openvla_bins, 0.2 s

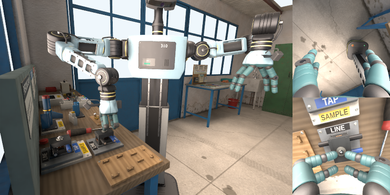R -153 135 595, -3 98 22, -41 -21 89, 13, tips 19 -15 109, 19 15 109, -19 14 109, -19 -15 109. L 399 -35 542, -3 97 22, -100 -4 4, 112, tips 19 66 131, 19 -66 131, -19 -66 131, -19 66 131. Base. Camera 327, 3 -97 -22

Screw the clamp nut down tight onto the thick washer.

128 128 128 128 128 128 30 128 128 128 128 128 128 128 128 128 128 128 128 128 128 128 128 128 128 255 128 128 128 128 128 128 128 128 128 128 128 128 128 128 128
